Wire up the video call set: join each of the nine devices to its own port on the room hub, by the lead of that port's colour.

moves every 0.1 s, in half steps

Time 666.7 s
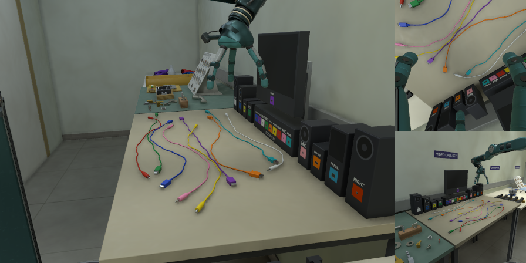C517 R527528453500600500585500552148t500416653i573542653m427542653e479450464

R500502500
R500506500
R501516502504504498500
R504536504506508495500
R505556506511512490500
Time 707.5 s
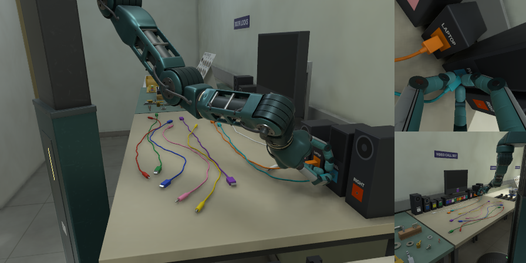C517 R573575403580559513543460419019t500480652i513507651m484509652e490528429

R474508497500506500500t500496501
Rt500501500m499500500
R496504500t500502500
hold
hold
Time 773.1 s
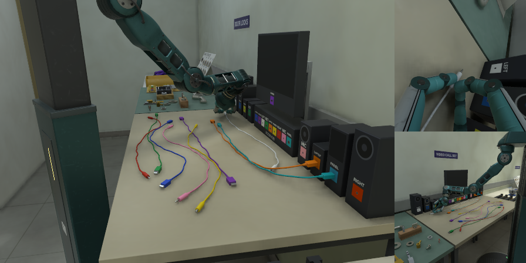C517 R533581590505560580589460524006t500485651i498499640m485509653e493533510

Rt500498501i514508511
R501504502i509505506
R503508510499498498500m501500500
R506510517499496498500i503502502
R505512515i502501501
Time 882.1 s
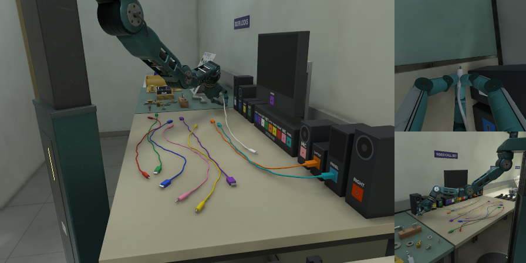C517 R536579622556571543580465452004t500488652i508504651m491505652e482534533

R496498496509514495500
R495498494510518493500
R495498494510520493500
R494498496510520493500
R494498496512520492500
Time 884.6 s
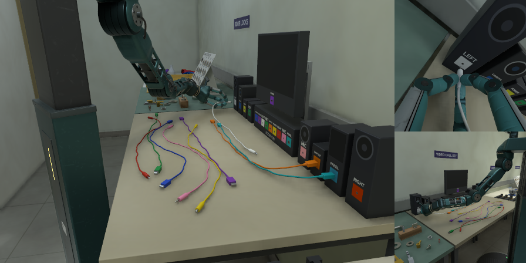C517 R535576616592538504511485402004t500488652i508504651m491505652e464541534

hold
hold
hold
R506502499
R511502499
R513500498
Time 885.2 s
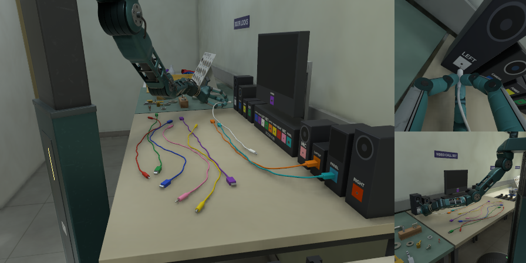C517 R536576616592538503510485402004t500488652i508504651m491505652e465541534

R511500499
R509500500
R507502501
R505502502
R505502502
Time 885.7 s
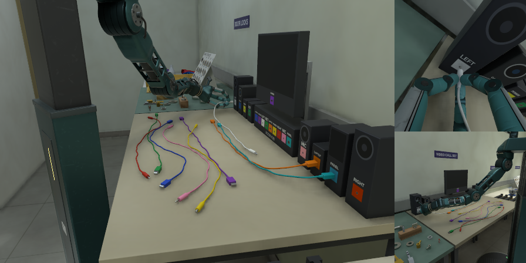C517 R539576616592538503510485402004t500488652i508504651m491505652e466540535

hold
Rt500517490i479488485m522488485
Rt500518490i478487484m523487484
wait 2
R502504499
R499504498
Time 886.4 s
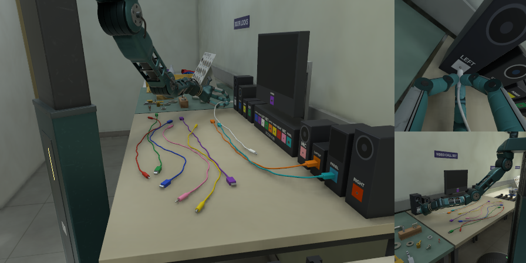C517 R539576616592538503510485402004t500488652i507504651m491505652e466540535

R497506499
Rt500513493i484491489m516491489
R502506499t500512494i485491490m516491490
R504504500
R505502502
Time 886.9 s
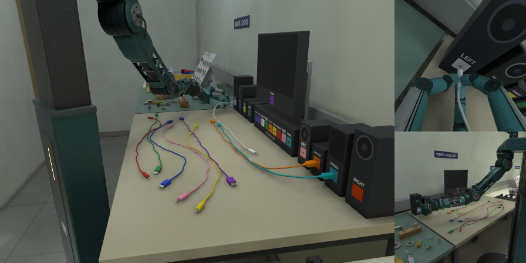C517 R539577615592538503510485402004t500488652i508504651m491505652e466540535

R505500502
R507502501
R507502501
Rt500514493i483490489m517490489
Rt500515492i481489487m520489487
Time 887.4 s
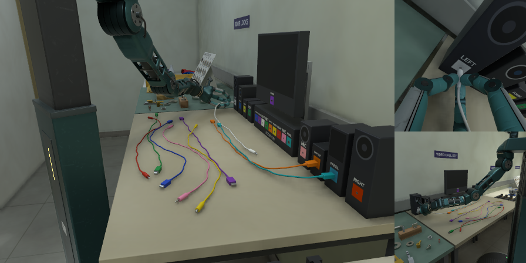C517 R539576616592538503510485402004t500488652i508504651m491505652e467539535

Rt500517490i479488485m522487485
Rt500518490i478487484m523487484
R504502500
R507504501
R510504502
R512502501
R509502500
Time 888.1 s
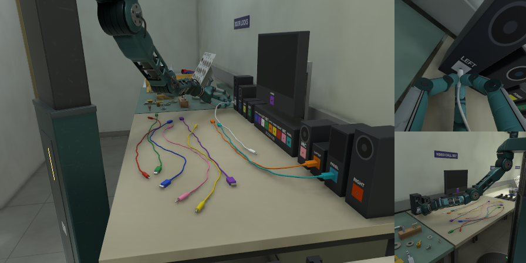C517 R540577616592538503510485402004t500488652i507504651m491505652e467538536

R509502500
hold
hold
R504504500i479488484
R502504499t500512493i485492489m516491489
Rt500501498i499499497m503498497
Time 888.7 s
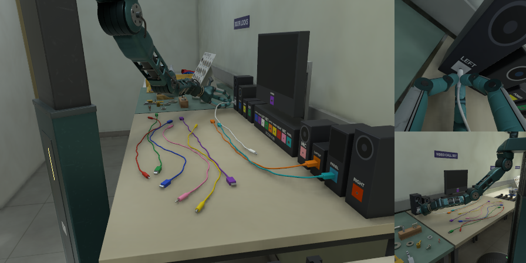C517 R540577616592538503510485402004t500488652i508504651m491505652e467538536

Rt500493501i508505501m494504501
Rt500492501i509505502m492504501
R500500500497498499500t500493501i509505502m492505501
R496500500488490499500t500498500i504502501m496502501
R494500501477482498500m499500500
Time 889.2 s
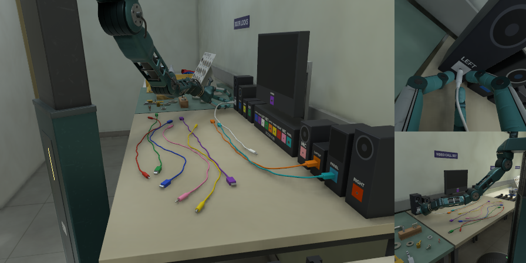C517 R540576616592538505512482402023t500480653i517510653m482510652e467539535

R494500501470478497500
R494500501469476496500
R492500502469476496500
R494500501471478497500
R496500502481486498500
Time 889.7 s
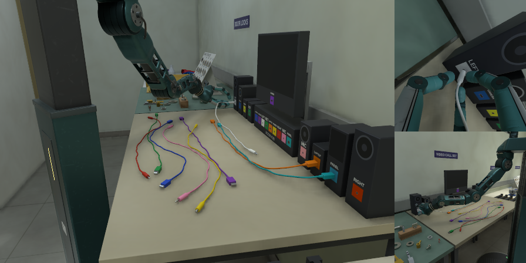C517 R538576616592538514531455416023t500480652i517510653m483510652e467542532

hold
hold
hold
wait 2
R500500500501500497500t500505500i495497500m504498500
R500500500500500496500
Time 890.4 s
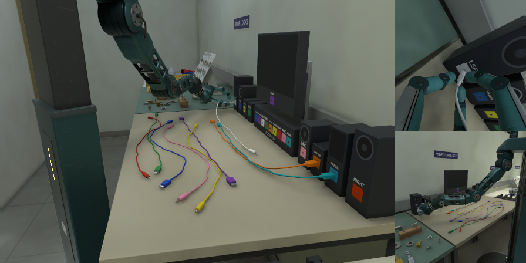C517 R538576617592537514532454417021t500482652i516509653m484510652e467542532

R500502500500500496500t500505500i495497500m504498500
R500502500500500496500t500505500i495497500m504497500
R500502500502500495500t500505500m504497500
Rt500501499i498499499m501499499
R500502500501500497500t500505498i492495496m508496496
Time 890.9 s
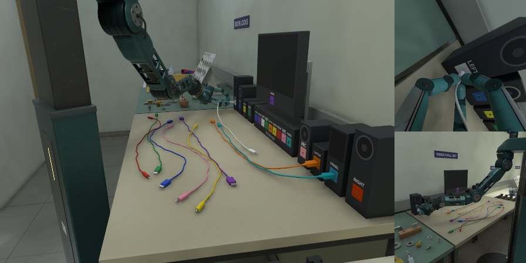C517 R538576616593533514530453417007t500489652i509505653m489507653e467542532

Rt500509496i488493493m512493493
Rt500508497i491495495m510494495
Ri493496496m510494495
R503502501t500508496i494497496m511494494
R504504500i494496496m512493493
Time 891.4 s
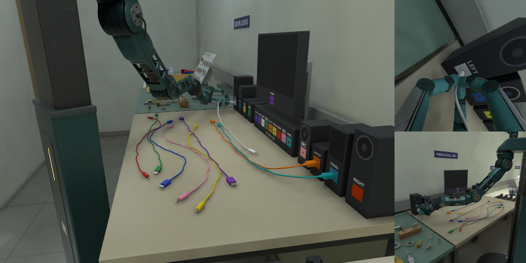C517 R538576617593533515529453417000t500491652i503502649m490506652e467542532

R510504502m511494494
R514504502
R519502502
R522504500t500509495i495497497m512493493
R525502501t500509496i496498498m511493494
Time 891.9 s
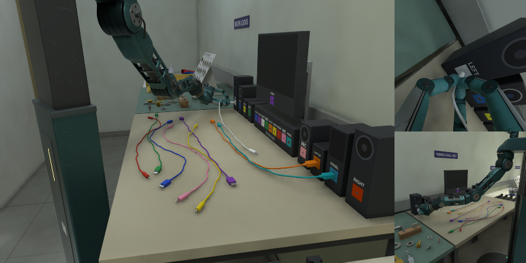C517 R540576617593533515530453417000t500490652i501500648m491505652e468541533

R528500502t500509496
R526502503i496498497m512493493
R529502503i497498499m511494494
R529502503t500508496
R529502503i498499499
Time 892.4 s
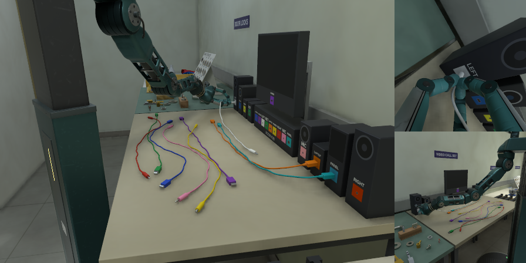C517 R541576617593533515530453417000t500490652i500500647m490506652e469540534

hold
hold
R519504502t500510495i496498498m513493493
R510504502t500511494i495497497m514492491
R502504499i494497496m515491491
R496504497
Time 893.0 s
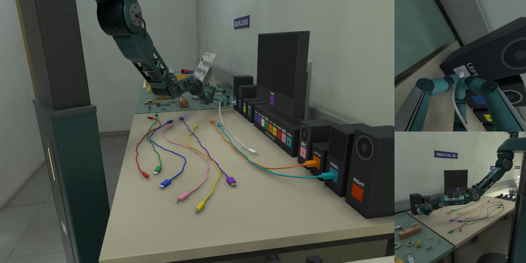C517 R541576617593533514529453417000t500490652i500500647m491505652e468541533

R497502499
R496502500
hold
R496504502i494497496m513492492
hold
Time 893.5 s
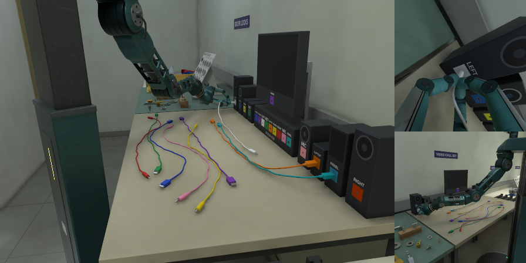C517 R540576617593533514529453417000t500490652i500500648m491505652e468541533

Rt500511495i494497497
hold
Rt500510495i495497497m512493493
Rt500509495i496498498m511494494
R497504499t500508496i498499499m509495495
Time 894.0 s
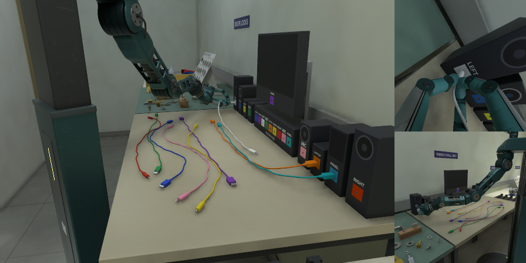C517 R540576617593532514529453417000t500490652i501500648m490506652e467541533

Rt500507497i499500500m508496496
Rt500506497i500500501m507496496
R500502500t500505498i501501501m506497497
Ri502501502m505497498
Rt500504498i503501502m504497498
Rt500503498i504503502m503498498
Rt500497499i510506503m498501499
Rt500492500i515508504m493504500
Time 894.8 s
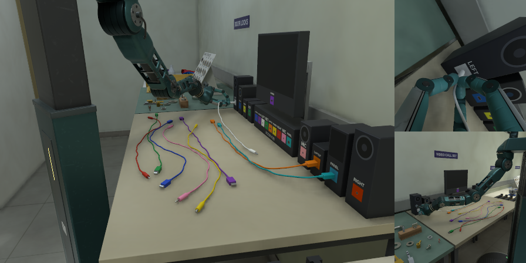C517 R539576617593533515529453417003t500488652i505503650m490506652e467542532

Rt500491500i513507502m492504500
hold
hold
hold
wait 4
Rt500504500i498499500m503498500
